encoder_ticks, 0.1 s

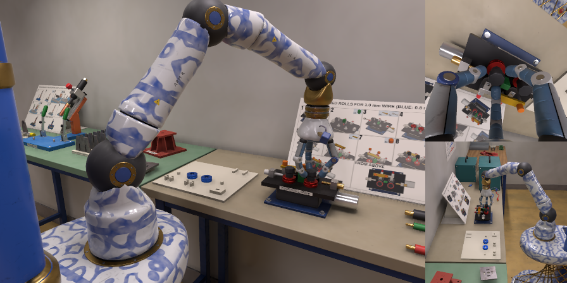R joints 29 30 -6 87 4 63 -124, 480 -274 98, -1 1 -100, 4 100 1, 36, tips 0 -26 146, 22 13 146, -23 13 147. Torso joints 502. Base. Camera -300 -450 389, 82 52 -26, 53 -85 -2
2379,2393,1981,3043,2088,2765,642,36,0,-26,146,22,13,146,-23,13,147,502,0,0,2048

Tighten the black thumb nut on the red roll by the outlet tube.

2427,2388,2050,3046,2051,2760,373,35,0,-24,146,20,12,146,-21,12,147,502,0,0,2048
